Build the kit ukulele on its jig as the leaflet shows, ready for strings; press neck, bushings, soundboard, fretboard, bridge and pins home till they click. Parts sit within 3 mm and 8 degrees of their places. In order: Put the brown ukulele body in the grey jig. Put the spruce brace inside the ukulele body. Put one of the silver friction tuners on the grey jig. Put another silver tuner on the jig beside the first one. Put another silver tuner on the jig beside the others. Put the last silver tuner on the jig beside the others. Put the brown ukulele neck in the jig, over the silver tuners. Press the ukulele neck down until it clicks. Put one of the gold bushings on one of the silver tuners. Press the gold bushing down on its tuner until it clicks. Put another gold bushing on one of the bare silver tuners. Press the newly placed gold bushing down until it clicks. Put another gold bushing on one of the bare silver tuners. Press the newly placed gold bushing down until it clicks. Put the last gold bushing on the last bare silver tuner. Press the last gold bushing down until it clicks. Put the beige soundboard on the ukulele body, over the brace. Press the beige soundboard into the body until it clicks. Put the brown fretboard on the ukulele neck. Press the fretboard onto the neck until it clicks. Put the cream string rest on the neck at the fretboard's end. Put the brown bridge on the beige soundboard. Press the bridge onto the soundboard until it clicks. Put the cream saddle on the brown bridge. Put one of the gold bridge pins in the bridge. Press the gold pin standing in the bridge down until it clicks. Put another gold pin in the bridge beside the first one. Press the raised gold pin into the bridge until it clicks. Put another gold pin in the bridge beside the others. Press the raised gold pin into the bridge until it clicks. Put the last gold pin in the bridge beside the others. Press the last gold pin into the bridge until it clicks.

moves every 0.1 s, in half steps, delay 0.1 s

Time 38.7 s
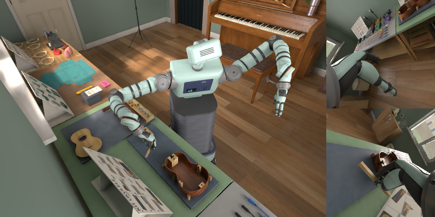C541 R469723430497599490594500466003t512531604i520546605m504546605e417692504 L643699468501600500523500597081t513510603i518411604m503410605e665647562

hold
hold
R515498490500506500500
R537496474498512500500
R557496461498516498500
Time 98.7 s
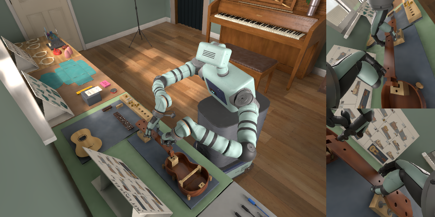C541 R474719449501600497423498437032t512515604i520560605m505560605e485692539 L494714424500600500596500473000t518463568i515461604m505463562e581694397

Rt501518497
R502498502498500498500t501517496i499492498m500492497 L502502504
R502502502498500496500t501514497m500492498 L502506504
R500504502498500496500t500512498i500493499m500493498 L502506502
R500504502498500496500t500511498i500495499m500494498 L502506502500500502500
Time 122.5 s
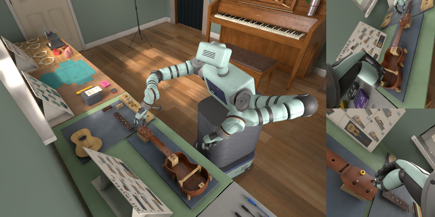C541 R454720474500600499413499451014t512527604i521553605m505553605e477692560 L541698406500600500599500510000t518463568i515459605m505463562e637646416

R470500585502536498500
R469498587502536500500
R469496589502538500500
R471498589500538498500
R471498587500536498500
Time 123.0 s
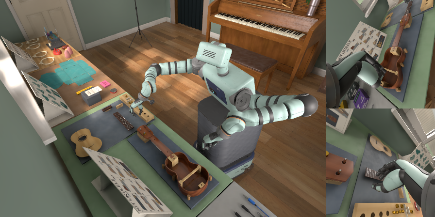C541 R445720497499600499401499483021t513523605i520556605m505556605e476688576 L541699405500600500599500510000t518463568i515459605m505463562e637646416

R469498587502536500500
R472500585502536500500
R472502585500536500500
R472508585500536500500
R472526581502536500500
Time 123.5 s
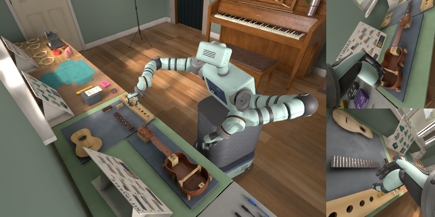C541 R437720520500600499402500518021t513523605i520556605m505556605e477684590 L541699405500600500599500510000t518463568i515459605m505463562e637646416

R475542574502532500500
R481542556500524500500
R489534537500514500500
R496516518502506500500
R500502504
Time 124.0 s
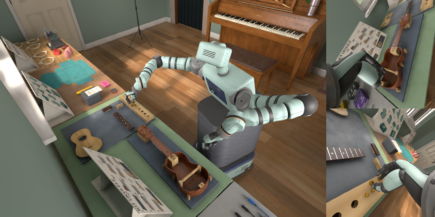C541 R430730538500600499409500542021t513523605i520556605m505556605e480686598 L541699406500600500599500510000t518463568i515459605m505463562e637646416

R502498500500500500500
hold
hold
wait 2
R502498498
hold
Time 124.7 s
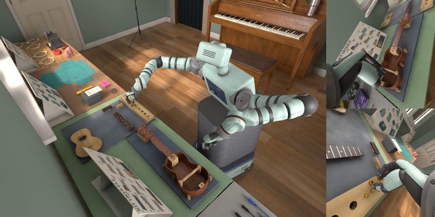C541 R430731538500600500409500543021t513523605i520556605m505556605e480687598 L541699406500600500599500510000t518463568i515459605m505463562e637646416

R502496500
hold
hold
R502512504
R503526504
R504526502
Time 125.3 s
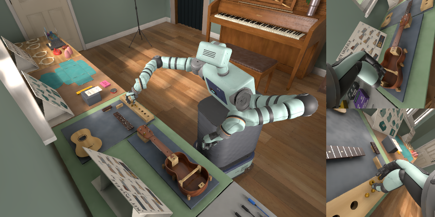C541 R430732538500600500409500543021t513523605i520556605m505556605e480687598 L541699406500600500599500510000t518463568i515459605m505463562e637646416

R502520502
R502512502
hold
hold
hold
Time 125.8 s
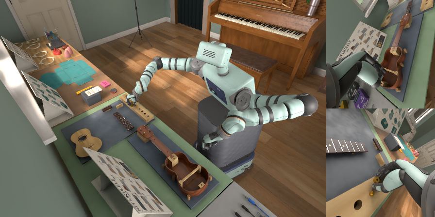C541 R431737538500600500409500542021t513523605i520556605m505556605e480690599 L541699406500600500599500510000t518463568i515459605m505463562e637646416

Rt500506500i500495500m500495500
hold
R500500502i500494500m500495500
Rt500506500i500494500m500495500
R500500502500502500500t500504499i499498499m500498499
Rt501509497i499497498m500497498
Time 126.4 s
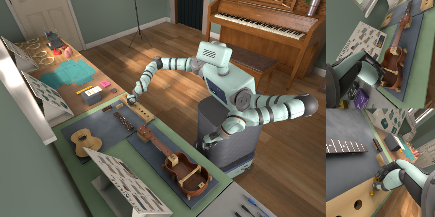C541 R431737538500600500409500542011t513527605i521550606m505551605e480690598 L541699405500600500599500510000t518463568i515459605m505463562e637646416

Rt501512496i499496498m500497498
Rt501510497
Ri499495499m500497499
hold
hold
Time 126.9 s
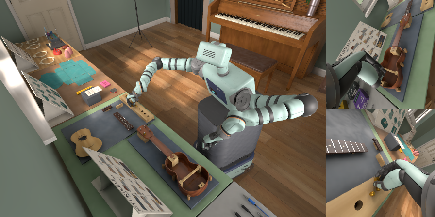C541 R430737538500600500410500543007t513530604i520550605m505549604e480690598 L541699405500600500599500510000t518463568i515459605m505463562e637646416

hold
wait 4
R502482498500498500500
R505462493500496500500
R513440479500488500500
R523430460500480500500
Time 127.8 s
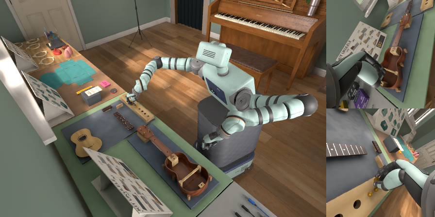C541 R431732536500600500409500541007t512530604i520550605m505549604e480688598 L541699406501600500599499510000t518463568i515459605m505463562e637646416

R531440441500474500500
R537458428500468500500
R540476422500464500500
R540490422500462500500
R540496422500462500500
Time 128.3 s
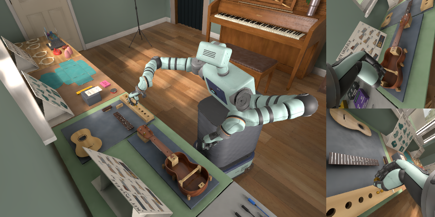C541 R440721518500600500401500513007t512530604i520550605m505549604e478684590 L541699405500600500599500510000t518463568i515459605m505463562e637646416

R541496424498464500500
R541496424498464500500
R540498422498464500500
R540498422498464500500
R539496424500464500500
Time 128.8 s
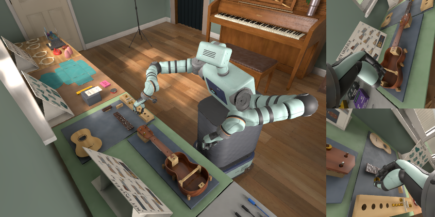C541 R451721496500600500403500477007t512530604i520550605m505549604e476688577 L541699405500600500599500510000t518463568i515459605m505463562e637646416

R539496424500464500500
R539496424498464500500
R539498428498464500500
R536498434498466500500
R529498447498474500500
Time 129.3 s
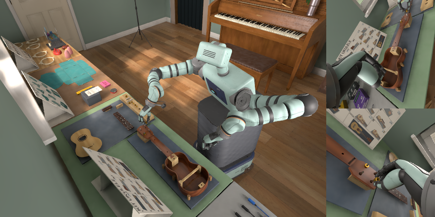C541 R462721475500600501416501446007t512530604i520550605m505549604e477691562 L541699405500600500599500510000t518463568i515459605m505463562e637646416

R518496464498482500500
R510496483
hold
hold
hold
hold
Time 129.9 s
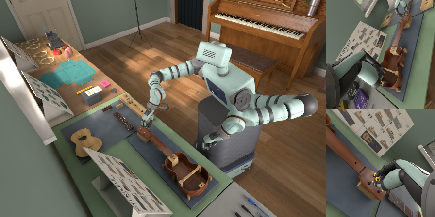C541 R465721467500600500423500437007t512530604i520550605m505549604e478692556 L541699405500600500599500510000t518463568i515459605m505463562e637646416

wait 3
R502500504498498500500
R502504504496498500500
R500506504494500499500t502507498m500496498
R500508504494500497500
R502508502496500498500
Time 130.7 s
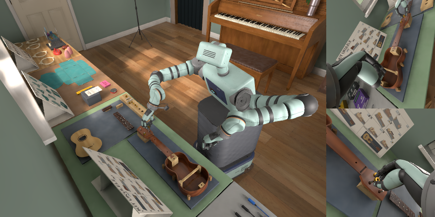C541 R465722468501600498423499436007t513530604i520550605m505549604e478694557 L541699405500600500599500510000t518463568i515459605m505463562e637646416

R502508502
R502508502
R502508502
R500508502
R500508502
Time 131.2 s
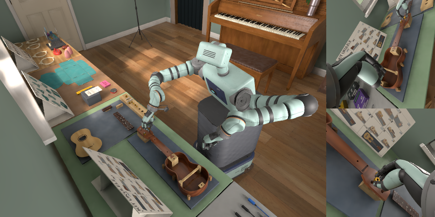C541 R465725468502600496423499436007t513530604i520550605m505549604e478696558 L541699405500600500599500510000t518463568i515459605m505463562e637646416

R502508502
R502508502
R502508504
R502506504
Rt500507498
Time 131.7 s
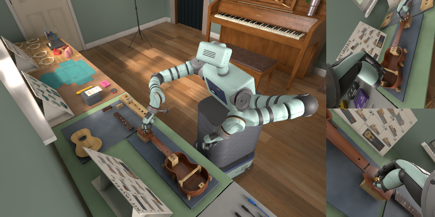C541 R465728468502600496423499436007t513530604i520550605m505549604e478698558 L541699405500600500599500510000t518463568i515459605m505463562e637646416

hold
hold
Rt500504499i500497499m500498499
Rt500501500i500499500m500499500
Rt500499500i500501500m500501500
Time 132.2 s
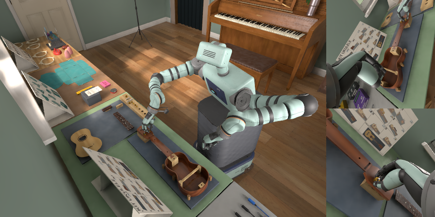C541 R465729468502600496423499436007t513529604i520550605m505549604e479699558 L541699405500600500599500510000t518463568i515459605m505463562e637646416

Rt500499500i500502500m500502500
Rt500498500i500502500m500502500
Rt501497500i500503500m500503500
Rt501496500i500504500m500504500
Rm500503500
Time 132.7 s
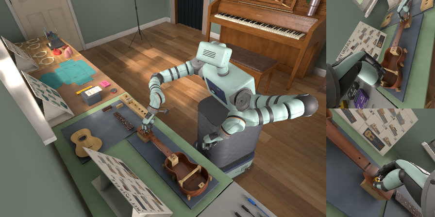C541 R465729468502600496423499436013t513527605i521553606m505551604e479699558 L541699405500600500599500510000t518463568i515459605m505463562e637646416

Rt500498500
Rm500502501
R502494502t499499500
R502490502502500500500
R502486502504500502500
